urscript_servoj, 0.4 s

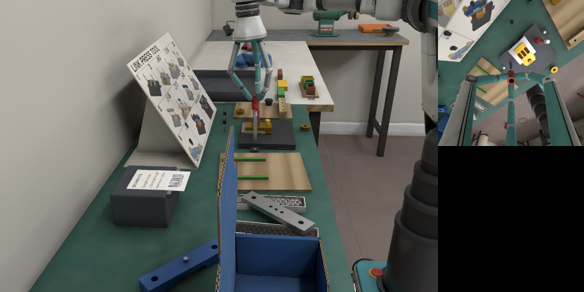R joints 93 39 -78 102 -83 100 44, 470 -80 144, -11 6 -99, -93 -35 8, 14, tips 0 -13 198, 12 7 199, -12 8 199. Torso joints 281. Base. Camera 409 926 480, 14 -89 -43, -99 -15 -2
servoj([1.6258, 0.6798, -1.3646, 1.7784, -1.4428, 1.7473, 0.7661])
rq_move(234)
set_thumb([0.000, -0.013, 0.198])
set_index([0.012, 0.007, 0.199])
set_middle([-0.012, 0.008, 0.199])
set_torso([0.281])
set_base([0.000, 0.000, 0.0000])

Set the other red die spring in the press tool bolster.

servoj([1.6071, 0.6757, -1.3812, 1.7846, -1.4735, 1.7324, 0.7708])
rq_move(255)
set_thumb([0.000, -0.001, 0.194])
set_index([-0.004, 0.000, 0.192])
set_middle([0.006, -0.002, 0.192])
set_base([0.000, 0.000, 0.0001])
